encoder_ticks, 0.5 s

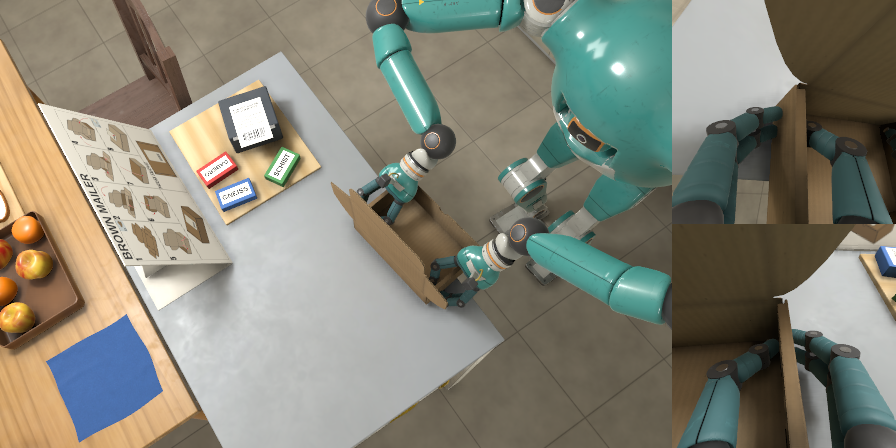R joints 103 64 -79 121 -155 76 -1, 621 -130 810, 82 3 -58, 7 -100 5, 8, tips 0 -13 146, 12 12 146, -12 12 146. L joints 139 61 -117 123 -140 54 41, 591 94 818, 70 -16 -70, 11 -94 33, 9, tips 0 15 143, 12 -9 143, -12 -13 144. Torso joints 327. Base. Camera 850 293 2018, -13 -34 -93, -84 54 -8
3215,2771,1150,3427,287,2913,2036,8,0,-13,146,12,12,146,-12,12,146,3625,2746,717,3444,452,2659,2514,9,0,15,143,12,-9,143,-12,-13,144,327,0,0,2048

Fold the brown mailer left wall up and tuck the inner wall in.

3180,2771,1132,3430,200,2904,2069,7,0,-13,145,12,11,147,-12,12,147,3620,2747,721,3443,442,2666,2525,1,0,-4,134,12,-4,142,-12,1,139,326,0,0,2048
